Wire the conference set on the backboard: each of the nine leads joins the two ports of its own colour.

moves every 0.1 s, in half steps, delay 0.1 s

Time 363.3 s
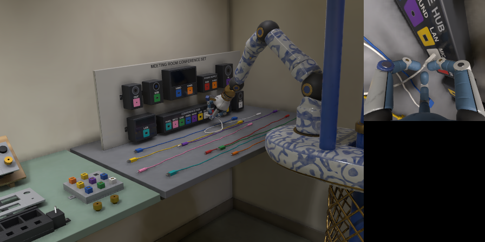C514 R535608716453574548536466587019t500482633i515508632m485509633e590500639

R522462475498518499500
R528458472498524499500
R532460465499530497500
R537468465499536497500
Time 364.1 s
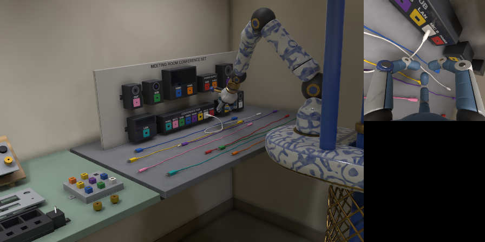C514 R549596704478576561569469565020t500482632i515509633m485509632e578488614

R537500477498540499500
R536500479498538499500
R536504479499538497500
R538506479499540497500e468516467
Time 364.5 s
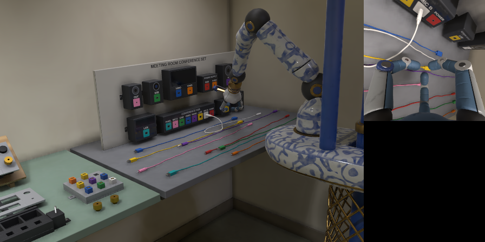C514 R558597699495577563584469544020t500482632i515509633m485509632e570490604

R537508481498540499500e478512477
R538508484498540499500
R536512483497540501500
R534514482498538499500e492508502
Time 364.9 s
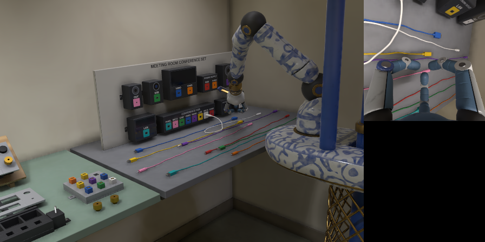C514 R566599695513579561594470519020t500482632i515509633m485509632e566493600

R535516485496538498500
R536518487496538500500
R532522490497538501500e497512523
R532526492497538501500e497514530
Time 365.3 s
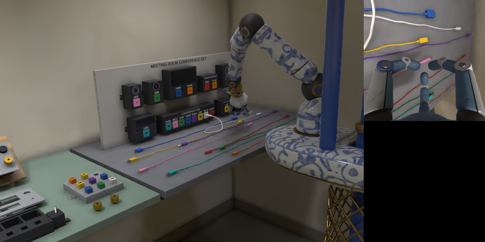C514 R574603692528580553595470494020t500482632i515509633m485509632e566494603

R526528498497534501500e498516538
R520532501497528501500e499520540
R512530507498522499500e499520536
R508526506500516500500e498518529
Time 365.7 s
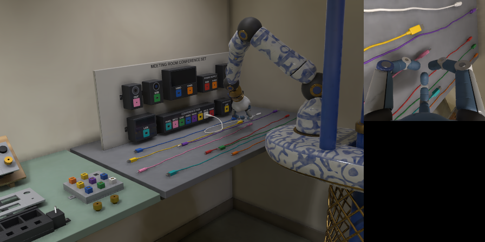C514 R578609692539581545592470474020t500482632i515509633m485509632e565498611

R504516505e498510517
R502506501499502502500e499504506
hold
hold
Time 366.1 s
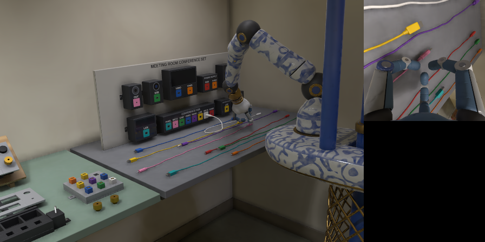C514 R579611693540581543591471471020t500482632i515509633m485509632e565500613

hold
R501502503
R502504505e505502512
R502506508e508502515
R504506509e508502515
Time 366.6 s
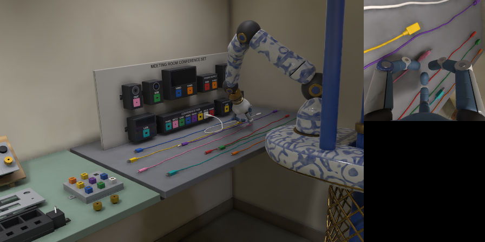C514 R579612694540581543591470471020t500482632i515509633m485509632e566500615

R502506508e506504514
R502506508e506504514
R502508508e504504514
R503508506e506504514
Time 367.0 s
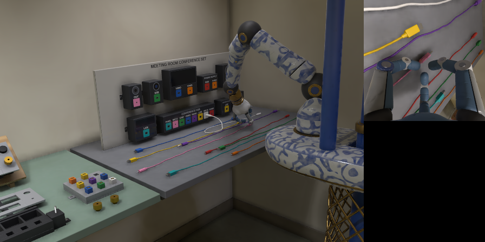C514 R580613695540581543591470471020t500482632i515509633m485509632e567501618

R503508506500502500500e506504514
R503506506e506504514
R503508506e504504514
R503508504e503504511
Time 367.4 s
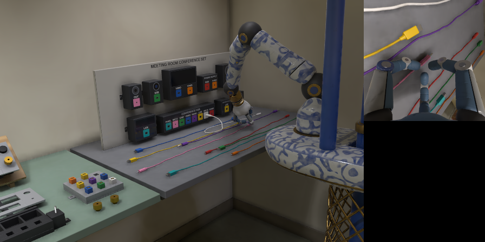C514 R580615697540581543591470470020t500482632i515509633m485509632e568501621

R503510504e502506510
R503510504
R501510503
R502510501
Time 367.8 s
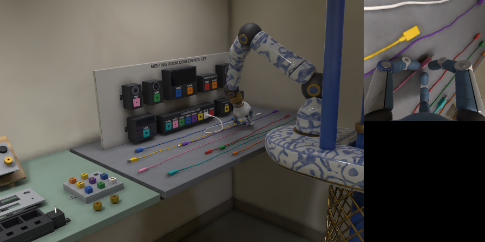C514 R581617697541581543591470470020t500482632i515509633m485509632e568503622

R502510501
R502510501
R500510500
R501512498
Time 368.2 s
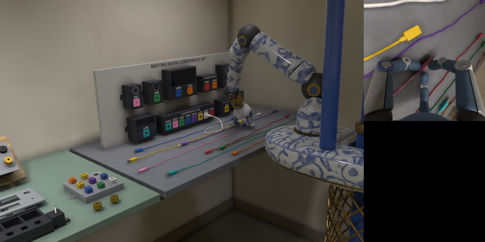C514 R581619697540581543591471470019t500483632i515509633m485509632e567504623

R500500500
Rm500499501
Rt500499501m500499501
hold
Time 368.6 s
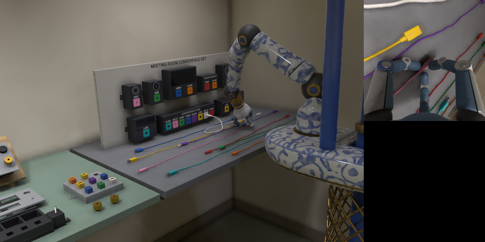C514 R581618697540581543591471470019t500483632i515509633m485509633e567504623

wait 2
R504502497t500504501i496498500m504497500
R504504497t500505500m505497500
R504506497i495498500
R503508499t500505500i495497500m505497500
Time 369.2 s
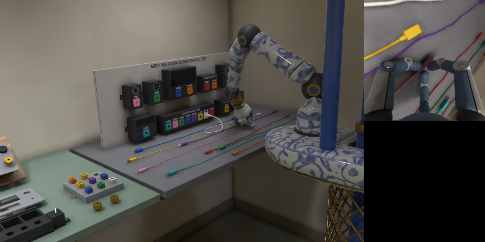C514 R581619697540581543591471470011t500487632i512507633m489507633e567504623

Rt500504500i496497500m505497500
Rt500502501i500499500
Rt500502498i496497497m504497497
Rt500503497i494497496m505497495
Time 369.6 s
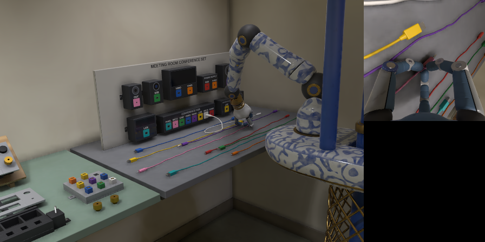C514 R581619697540581543591471470007t500489633i511506633m491506634e567504623

hold
Ri496498499
R502498501t500504497i498499500m505496495
R500492500
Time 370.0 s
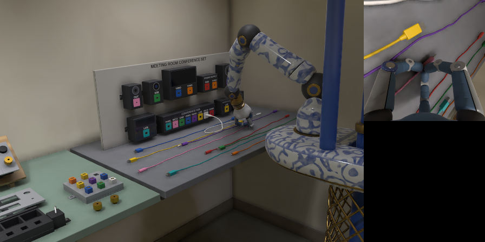C514 R581619697540581543591471470005t500488633i507504630m491506633e567504623

R497482496t500505496i498499500m507494494
R493476492t500506496m507494493
R491474491i497498499m508493493
R490474490t500507496i494496496m509494493
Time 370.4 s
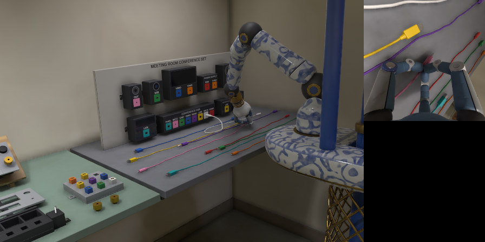C514 R580615696540581543591470470003t500489632i506504630m492506633e569501621

R491476491
R494482494t500508495i493496495m510493491
R496490498i493496496m511492491
Rt500509494i492496495m512491490
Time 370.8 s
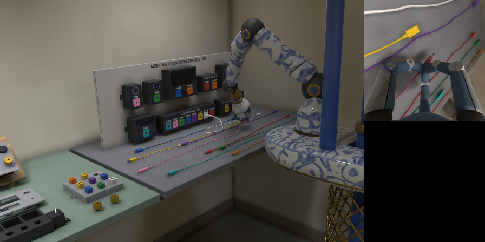C514 R578611694540581543591470470002t500490632i505502629m492506633e570498619

hold
Rt500510493i492496494m513491488
hold
hold
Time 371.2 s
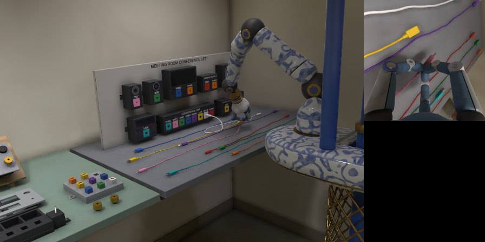C514 R578611694540581543591470470001t500490632i505502629m492506633e570498619

hold
hold
hold
hold
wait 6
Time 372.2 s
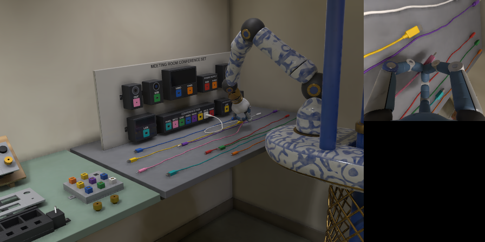C514 R578611694540581543591470470001t500490632i505502629m492506633e570498619

hold
hold
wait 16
R497478494501496498500
R489454487501490498500
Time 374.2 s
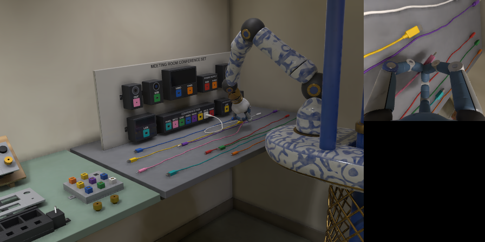C514 R578611694540581543591470470001t500490632i505502629m493507633e571497618

R469432477503480499500
R451428472503470499500
R435442468501464498500t500510493i491495494m514490488e519460447
R429464467501462498500m513490489
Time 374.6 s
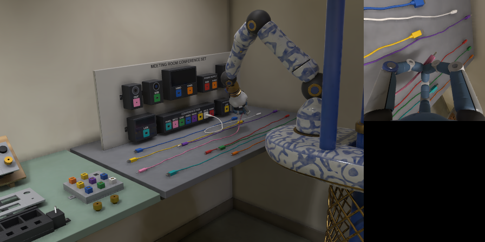C514 R571597690533580550594470486001t500490632i505502629m493507633e576487609

R422482468503462499500
R422492468503462499500
R420496467503460499500
R420498467503460499500
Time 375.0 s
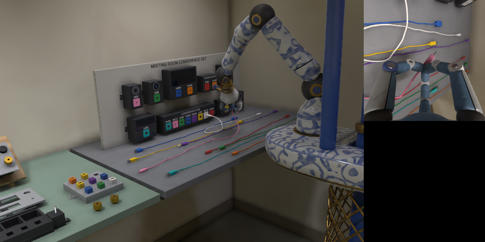C514 R554594683519579559594469511001t500490633i505502629m493506634e576485602

R420500467502460501500
R420502467502460501500
R420502467502462501500t500511492i490495493m514490487e488504476
R420500467502462501500t500510493i491496494m513490488e485506476
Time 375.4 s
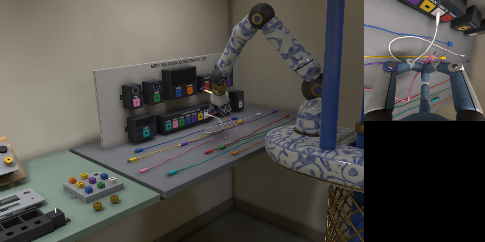C514 R537594676501578563587468537001t500490633i505502629m493506634e573486597

R419500468502460501500
R421504469502460501500
R422510468502460501500t500511492i489495492m514489486
R425516471504460502500t500513491i488494491m516488485
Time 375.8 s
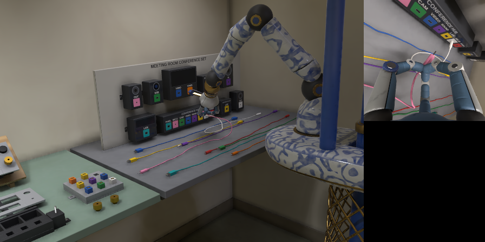C514 R520595670484577562574468559001t500490633i505502629m493507634e570487594

R437522482503466504500t500514490i486493489m518487483
R448526495501472503500
R456530502500476500500m518487482e469530499
R456538511500476500500t500514489e489522555
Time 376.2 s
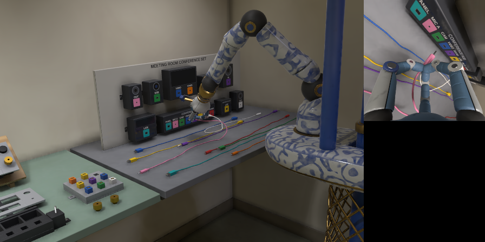C514 R507600667469576557558468574000t500490633i505502630m493507634e563494590

R454542527501476503500e501522596
R456534536502480505500e506524596
R466524530501484503500e508522574
R482512517501490503500e507512547
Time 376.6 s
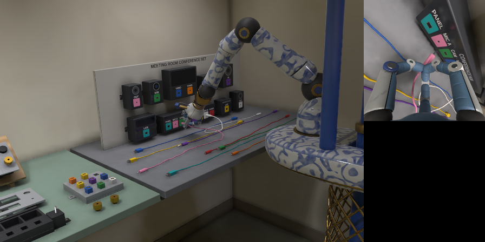C514 R498608671461575553547467582000t500490633i505502630m493507634e562499606

R493504510e506504523
Rt500512491i489494491m515488485e503500511
Rt500511492i490495493m513489487
hold
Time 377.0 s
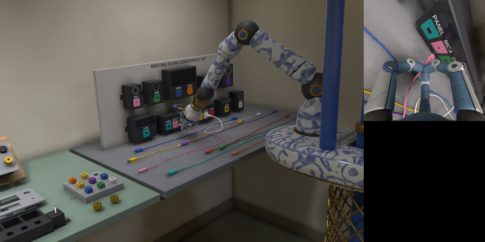C514 R497609673458575552545467583000t500490633i505502630m493507634e563500609

hold
hold
R502500501498500499500
R498500504497504496500
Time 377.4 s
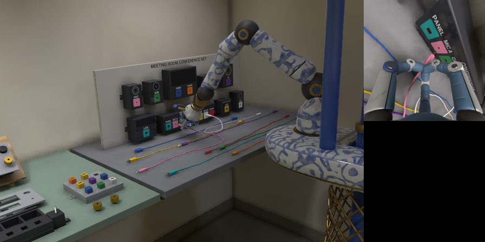C514 R497609673458575551545468583000t500490633i505502630m493507634e563500609

R495500504496506495500
R492498502496506495500m514489487
R491496504495506497500
R488494505495506497500
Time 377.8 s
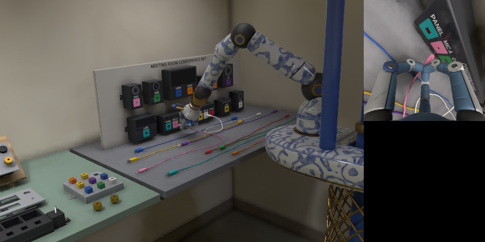C514 R496609674463578550547469583000t500490633i505502630m493507634e556503599

R489494503497506496500e460542431
R494496503499504497500e474532455
R497500505
R501504507
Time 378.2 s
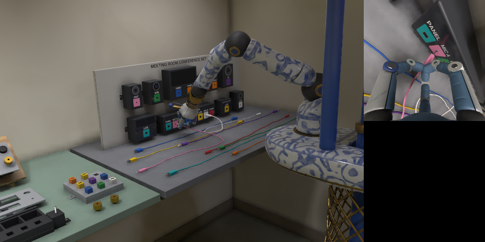C514 R494609675465580550549470582000t500490633i505502630m493507634e551509590

R502506505
R500506504
R499504506
R497500505
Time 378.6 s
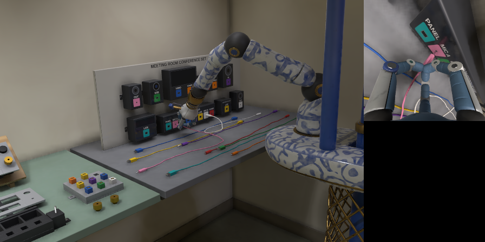C514 R494610676465579550549470582000t500490633i505502630m493507634e550510591

R495498504
R495498504
R495498504
Rt500512492i489494492m515489486
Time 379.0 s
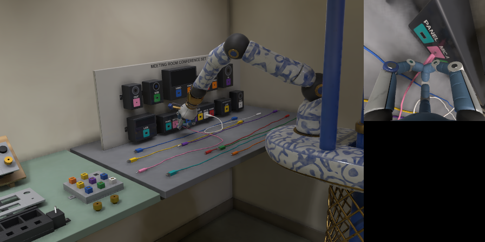C514 R493609677465580550549470582000t500490633i505502630m493507634e550511591

Rt500513490i487493490m516488484
Rt500511492i490495493m514489487
hold
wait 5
R496500503
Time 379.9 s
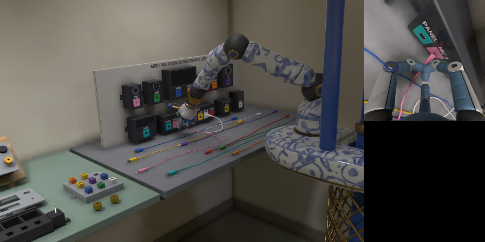C514 R493609677465579550549470582000t500490633i505502630m493507634e550511591

R494500508
R489498512t500512492i489494492m515489486
R487498516t500513490i488494490m516488484
R487500516t500514489i487493488m518487482
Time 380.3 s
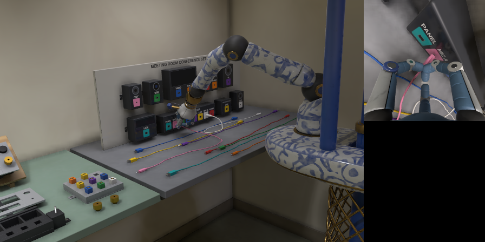C514 R492609678466580550549470582000t500490633i505502630m493506635e549513591

R489500512t500515489i486492488m519487481
R489500512
hold
hold
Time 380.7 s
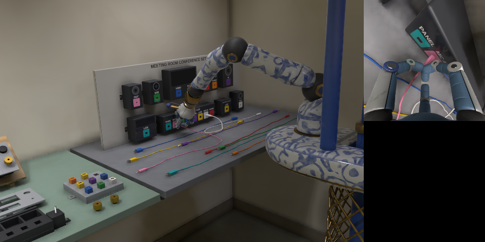C514 R491609679466580549549470582000t500490633i504502629m492506634e548514591

R498498504i487493489m519487482
R504498497t500510492i492496494m513490487
R505500496t500500496i503502499m502497494
Rt500493499i510506503m493502498
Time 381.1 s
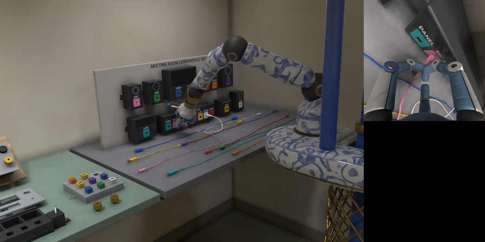C514 R492609678465579550549470582001t500490633i505502630m493507634e549513591

Rt500492499i511507503m491502498
R503496499t500493501i509506503m491503500
R508486493500502500500m495502501
R515474485500506500500i501501500m499501500
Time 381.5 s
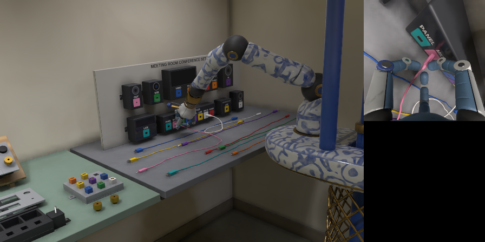C514 R493608678466579550550470581020t500482632i515509632m484509632e549512590

R527460478500512500500
R541450479500520500500m501500500
R558454490500528500500t500501500
R570464501498534499500
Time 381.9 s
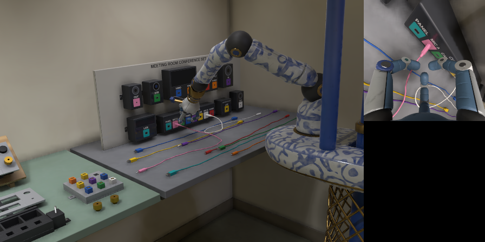C514 R501599674472579554560471575020t500482632i515509632m485509632e551508578

R576478515499538497500
R577488525499540497500
R576496531500540500500
R578500537500540500500
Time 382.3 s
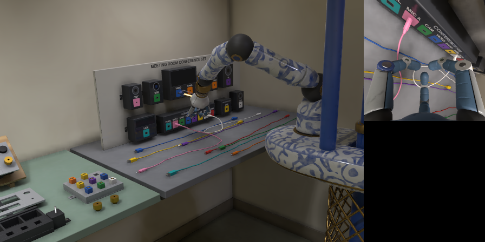C514 R517596678487580558578471556019t500483632i515509632m485509632e549512572

R576504540499540497500
R575508542499540497500e475550509
R575508542498540499500e477548517
R575508542500538500500
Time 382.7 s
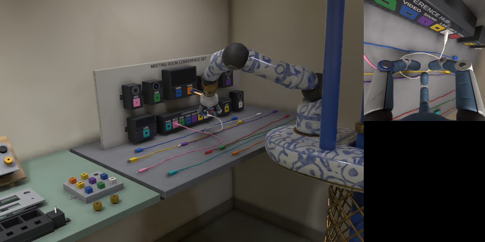C514 R533598686505581558590472532019t500483632i515509632m485509632e545521574

R575510542500538500500
R574512544498538499500
R572512543498538499500
R573516541498540499500
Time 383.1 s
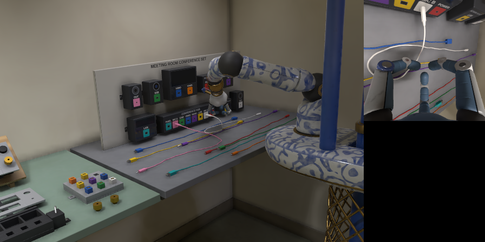C514 R549600695520582554596472507019t500483632i515509632m485509632e542528582

R571520540498540499500
R569524541498538499500
R559530538500532500500
R547534532500528500500
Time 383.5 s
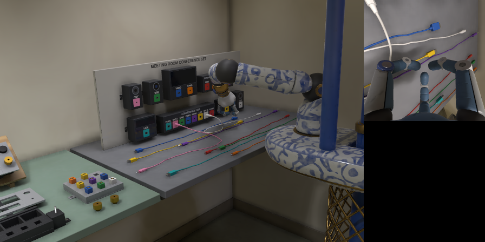C514 R563605703534582546594471482019t500483632i515509632m485509632e541536595

R530536520500520500500e499542536
R516534513500512500500
R506522506500506500500
hold
